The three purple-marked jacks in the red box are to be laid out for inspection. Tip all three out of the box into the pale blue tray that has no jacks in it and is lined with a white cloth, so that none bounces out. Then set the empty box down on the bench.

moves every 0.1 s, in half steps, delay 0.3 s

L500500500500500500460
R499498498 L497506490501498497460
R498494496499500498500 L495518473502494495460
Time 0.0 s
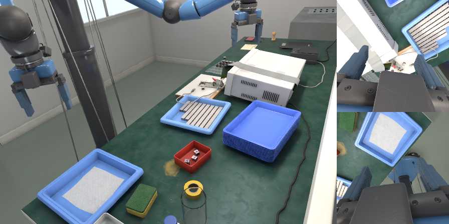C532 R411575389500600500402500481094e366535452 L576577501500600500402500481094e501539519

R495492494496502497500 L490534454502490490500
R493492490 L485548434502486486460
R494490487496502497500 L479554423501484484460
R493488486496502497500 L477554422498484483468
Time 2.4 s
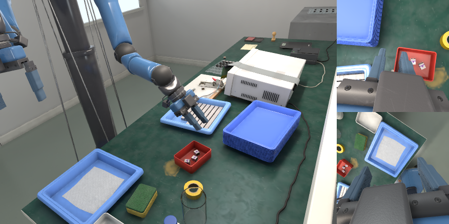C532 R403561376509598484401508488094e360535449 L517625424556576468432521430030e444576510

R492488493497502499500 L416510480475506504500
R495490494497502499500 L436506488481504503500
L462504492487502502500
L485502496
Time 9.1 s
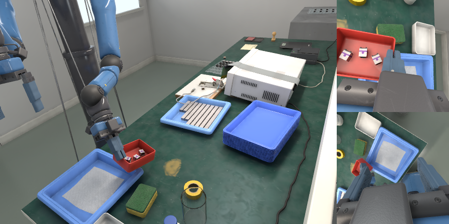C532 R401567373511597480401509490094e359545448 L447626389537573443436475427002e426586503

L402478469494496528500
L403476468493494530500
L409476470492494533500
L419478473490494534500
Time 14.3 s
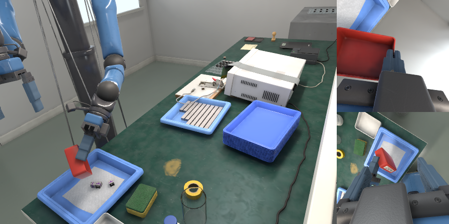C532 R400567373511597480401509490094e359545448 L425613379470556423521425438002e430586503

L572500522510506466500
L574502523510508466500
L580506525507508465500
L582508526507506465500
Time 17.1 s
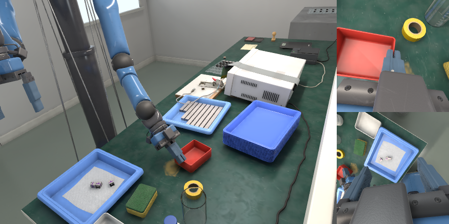C532 R400568373511597480401509490094e359545448 L499649405553565445428500431002e438586508

hold
L500500500500500500528
hold
hold
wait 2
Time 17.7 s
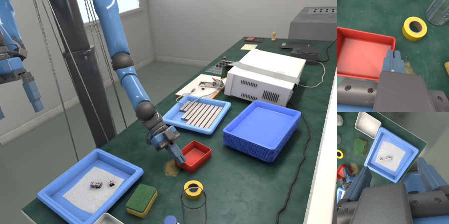C532 R400567373511597480401509490094e359545448 L499649405553565445428500431002e438586507

hold
L499492503
L496480506
L486458516500500500530
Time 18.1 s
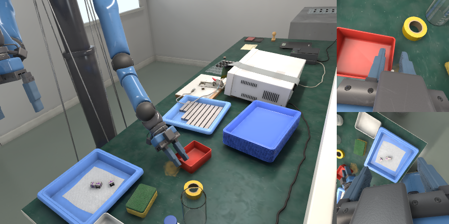C532 R400567373511597480401509490094e359545448 L499650405553565445428500431030e438586507

L471436528
L462426539
L456426547
L457438544
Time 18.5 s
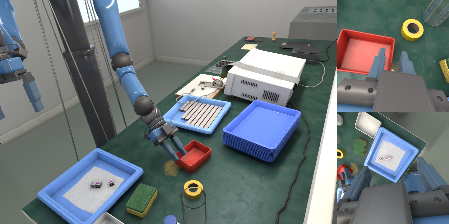C532 R401568373511597480401509490094e359545448 L496643407553565445428500431030e437588511

L465454533
L479472521
hold
hold
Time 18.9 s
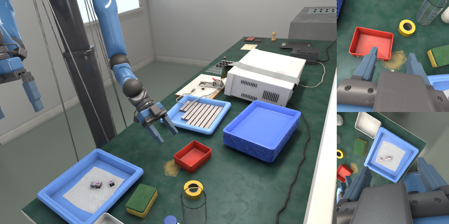C532 R400567373511597480401509490094e359545448 L487628417553565445428500431060e431591523

hold
hold
hold
hold
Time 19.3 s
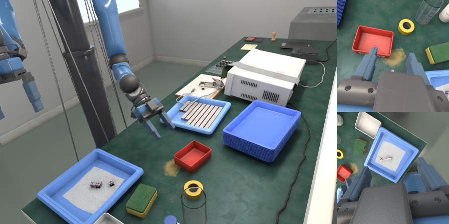C532 R400568373511597480401509490094e359545448 L486626418553565445428500431060e429592526

hold
hold
hold
hold
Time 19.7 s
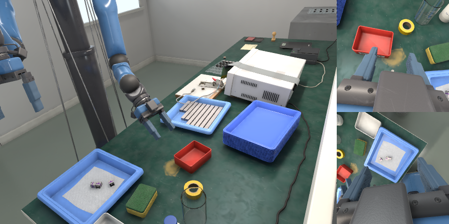C532 R400567373511597480401509490094e359545448 L486626418553565445428500431060e429592526

hold
hold
hold
hold
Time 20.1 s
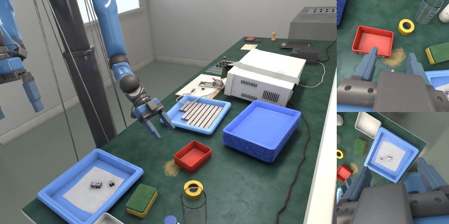C532 R400567373511597480401509490094e359545448 L486626418553565445428500431060e429592526

done
